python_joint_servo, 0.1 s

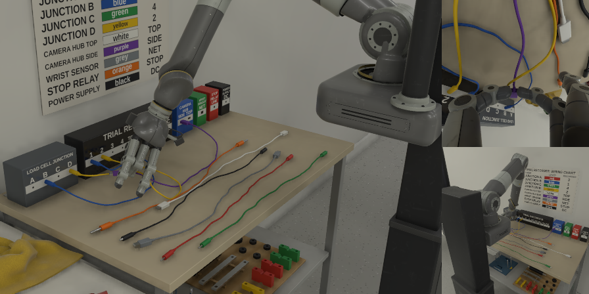R joints -3 59 22 104 -46 -4 -80, 616 309 73, 27 43 -86, -78 62 6, 9, tips 0 -19 159, 30 94 176, 0 13 161, -30 95 177. Torso joints 946. Base. Camera -387 1323 761, 52 -76 -40, -82 -58 3
arm.servo_j([-0.061, 1.026, 0.383, 1.808, -0.805, -0.073, -1.398])
arm.gripper.move(0.009)
arm.move_thumb(0.000, -0.019, 0.159)
arm.move_index(0.030, 0.094, 0.176)
arm.move_middle(0.000, 0.013, 0.161)
arm.move_ring(-0.030, 0.095, 0.177)
torso.move(0.946)
base.move(0.000, 0.000, 0.000)

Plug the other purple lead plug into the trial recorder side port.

arm.servo_j([-0.186, 0.950, 0.165, 1.883, -0.576, -0.213, -1.256])
arm.gripper.move(0.000)
arm.move_thumb(0.000, -0.008, 0.153)
arm.move_middle(0.000, -0.004, 0.151)
arm.move_ring(-0.030, 0.094, 0.177)
